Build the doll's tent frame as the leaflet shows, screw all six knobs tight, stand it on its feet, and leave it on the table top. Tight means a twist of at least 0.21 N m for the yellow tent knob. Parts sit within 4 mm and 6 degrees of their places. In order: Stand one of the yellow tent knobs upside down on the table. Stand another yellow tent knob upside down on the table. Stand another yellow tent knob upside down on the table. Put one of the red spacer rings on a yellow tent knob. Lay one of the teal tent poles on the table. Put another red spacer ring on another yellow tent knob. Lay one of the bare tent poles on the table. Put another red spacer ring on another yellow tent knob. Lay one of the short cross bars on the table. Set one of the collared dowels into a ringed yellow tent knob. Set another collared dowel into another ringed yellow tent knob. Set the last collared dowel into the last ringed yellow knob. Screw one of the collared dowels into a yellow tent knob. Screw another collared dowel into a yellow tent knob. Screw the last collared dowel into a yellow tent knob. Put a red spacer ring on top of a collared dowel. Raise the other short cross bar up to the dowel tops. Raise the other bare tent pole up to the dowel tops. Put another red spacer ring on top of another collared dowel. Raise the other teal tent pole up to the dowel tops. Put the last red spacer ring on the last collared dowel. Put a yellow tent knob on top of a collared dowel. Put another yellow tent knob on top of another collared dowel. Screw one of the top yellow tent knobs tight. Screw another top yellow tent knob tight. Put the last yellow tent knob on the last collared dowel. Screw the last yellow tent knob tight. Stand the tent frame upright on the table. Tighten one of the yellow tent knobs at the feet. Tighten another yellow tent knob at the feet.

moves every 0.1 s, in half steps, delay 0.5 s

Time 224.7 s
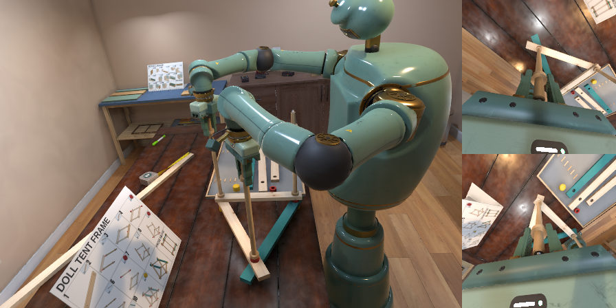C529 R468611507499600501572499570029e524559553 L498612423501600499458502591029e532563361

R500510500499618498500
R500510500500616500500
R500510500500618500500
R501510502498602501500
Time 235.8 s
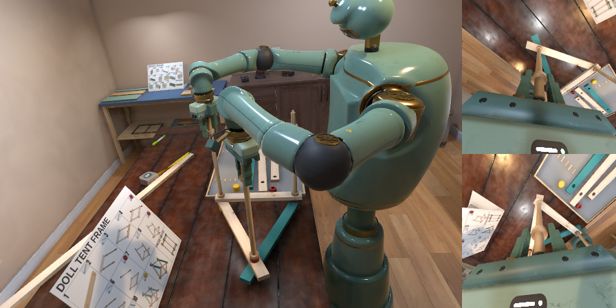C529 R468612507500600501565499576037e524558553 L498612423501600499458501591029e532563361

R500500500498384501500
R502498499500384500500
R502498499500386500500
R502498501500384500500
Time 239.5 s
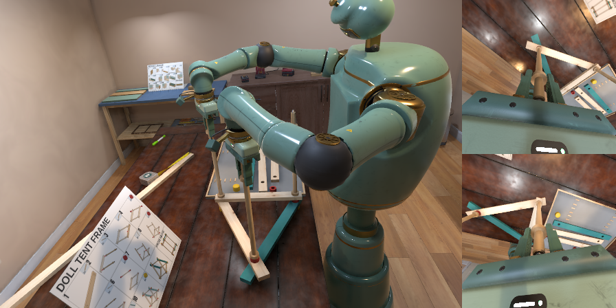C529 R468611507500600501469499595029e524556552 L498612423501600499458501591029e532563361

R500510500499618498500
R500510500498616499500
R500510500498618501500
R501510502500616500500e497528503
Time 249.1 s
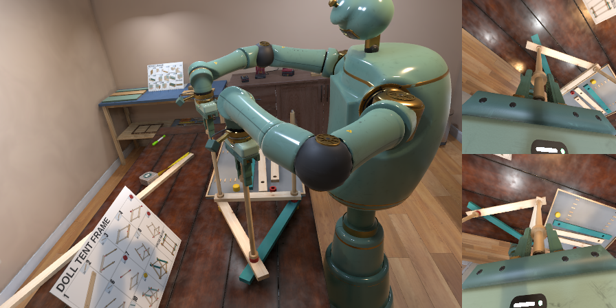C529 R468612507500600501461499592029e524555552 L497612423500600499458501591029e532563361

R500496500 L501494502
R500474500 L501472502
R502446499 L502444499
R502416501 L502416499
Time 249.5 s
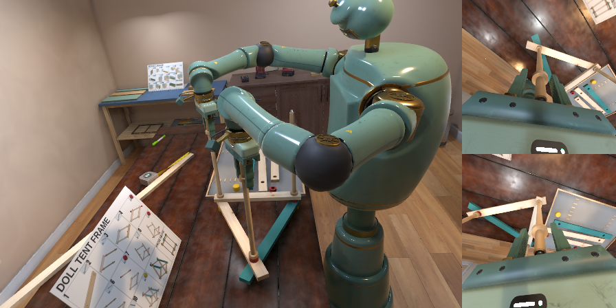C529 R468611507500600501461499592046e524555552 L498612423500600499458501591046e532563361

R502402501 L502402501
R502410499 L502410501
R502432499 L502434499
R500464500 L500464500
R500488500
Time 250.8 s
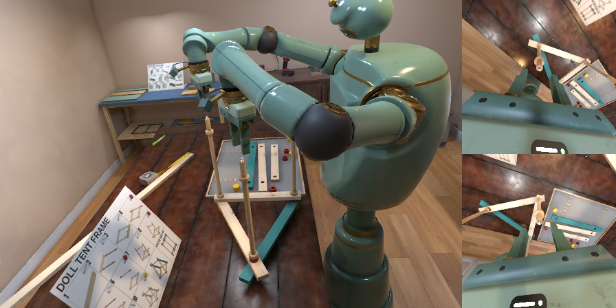C529 R467586507500600501462499592046e528541546 L497587423500600499457501590046e533550364

B497470500
B497466500
B496460500
B496456500
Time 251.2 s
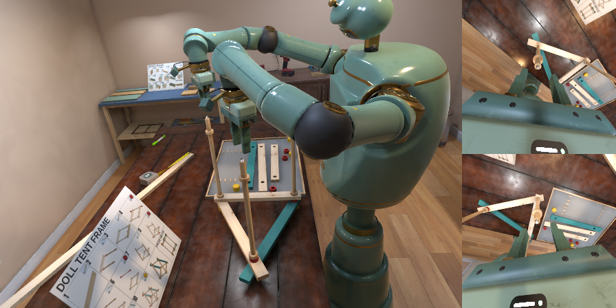C529 R468586510500600502462498592046e528541549 L498587426500600499457501590046e533550367

B496453500
B495449500
B494446500
B495445499
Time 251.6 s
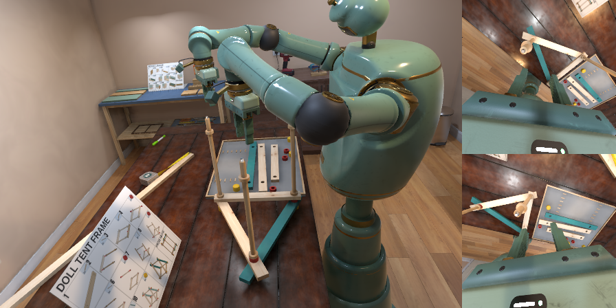C529 R471586522500600502462499592046e531541561 L500587438500600499457501590046e536550379

B495443499
B494442500
B494441500
B494441500
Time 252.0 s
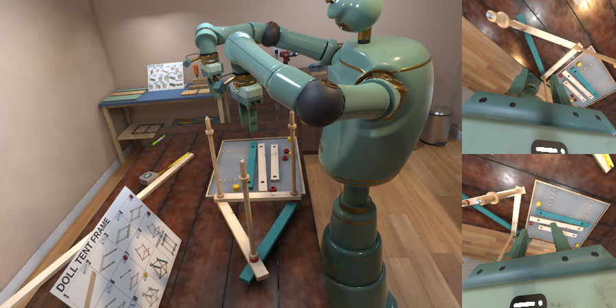C529 R474587542500600502462499592046e535541581 L504587458500600499457501590046e540550399

B494441500
B495442500
B495445500
B495446500
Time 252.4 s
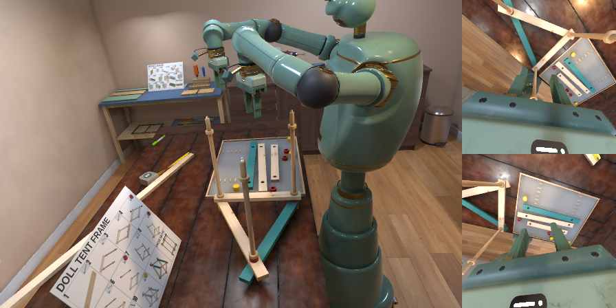C529 R479587566500600501462499592046e540541605 L509587482500600499458501591046e545550423

B495449500
B495452500
B496457500
B496461500
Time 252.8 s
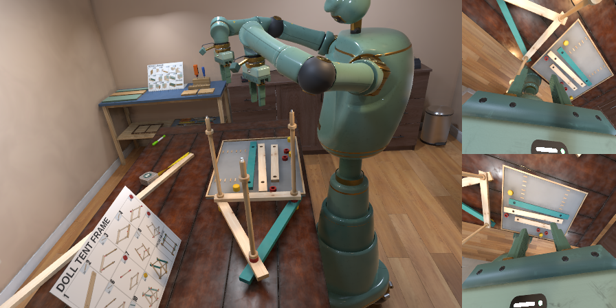C529 R484586591500600501462499592046e544541630 L514587507500600499458501591046e550550448

B497465500
B497470500
B497475499
B498480499
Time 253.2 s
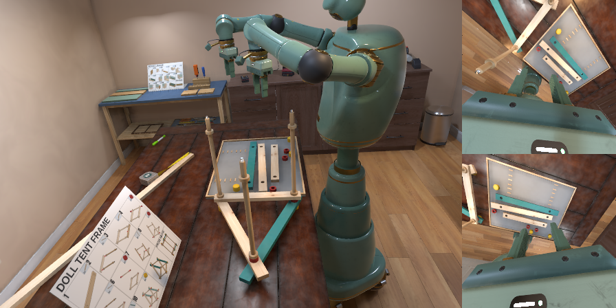C529 R489586613500600501462499592046e549541651 L519587529500600499458501591046e554550469

B499487500
B499493500
hold
hold
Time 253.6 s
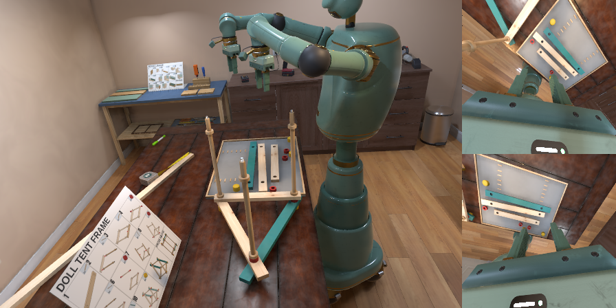C529 R492587628500600501462499592046e552541666 L521587544500600499458501591046e557550484

hold
hold
hold
hold
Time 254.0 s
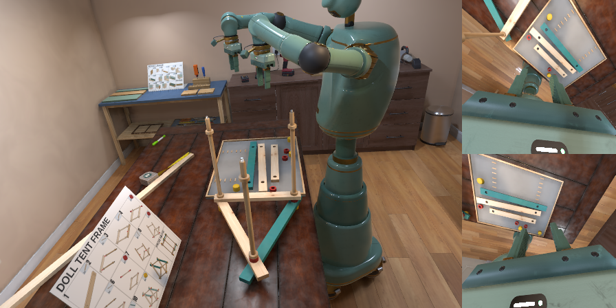C529 R493587634500600501462499593046e553541672 L523587550500600499458501591046e558550490

hold
L513488523500490500495
L523474554500480500500
L535462581500470500500
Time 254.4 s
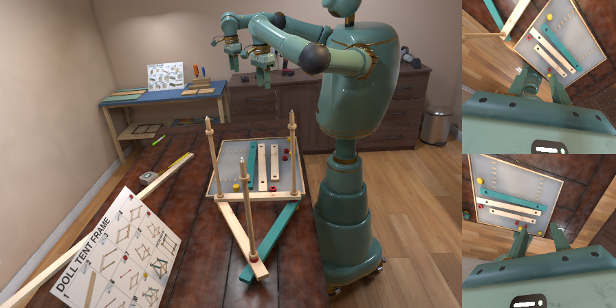C529 R493586634500600501462499593046e553541672 L523587550500600499458501591046e558550490

L542458598500464500500
L547466607500458500500
L549484607501456498500
L544526596501464498500
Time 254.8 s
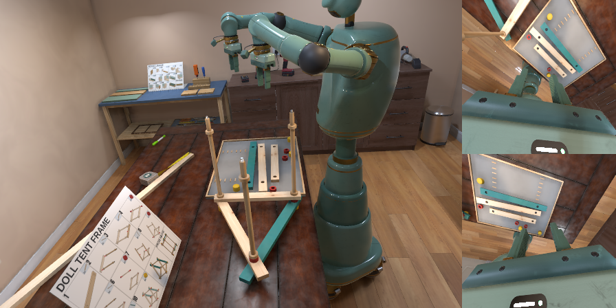C529 R493586633500600501462499593046e553541672 L524586551500600499455501589040e557550491

L535566580502474499500
L525596559502484499500
L519608545502488499500
L517614537502490499500
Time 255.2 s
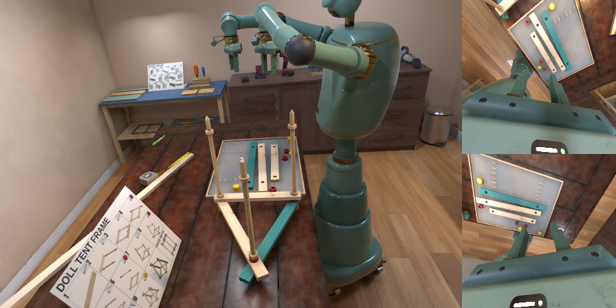C529 R493586634500600501462499593046e553541672 L531578571500600498434501575041e549545505

L517616537502490499500
L517616537500490500500
L519614536500490500500e492588531
L519616536501490502500e497588534
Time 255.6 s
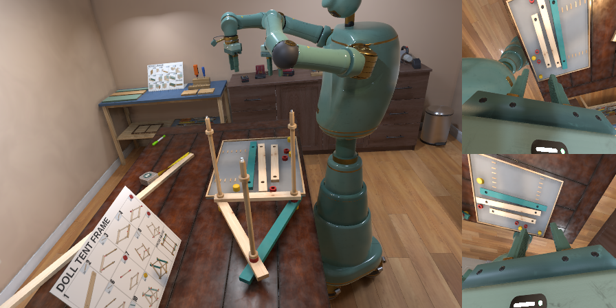C529 R493586634500600501462499593046e553541672 L539590588500600498420501560041e540553519

L516616535502490501500
L516616535502488499500
L516614535500488500500
L517616537501490502500
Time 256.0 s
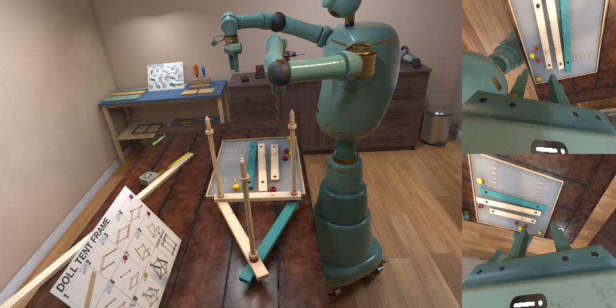C529 R493586634500600501462499593046e553541672 L542614596500600498415501553041e536569526

L517616537501490502500
L516618535501490502500e522562535
L513616532501490502500e524554535
L511604526502492501500
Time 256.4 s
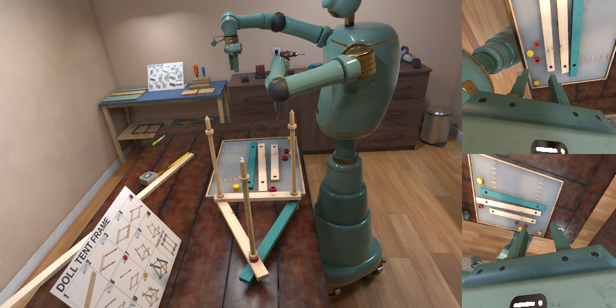C529 R493586634500600501462499593046e553541672 L546639604500600499411501546041e536587533

L509594518
L504582507e522540512
L500566500500500500500e511520511
L499538498e504506507
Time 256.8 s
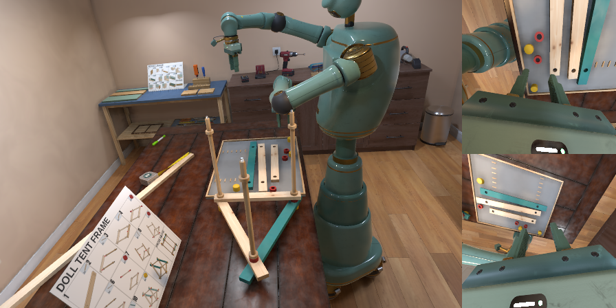C529 R493586634500600501462499593046e553541672 L549664612500600498408501539041e540602542

hold
hold
hold
hold
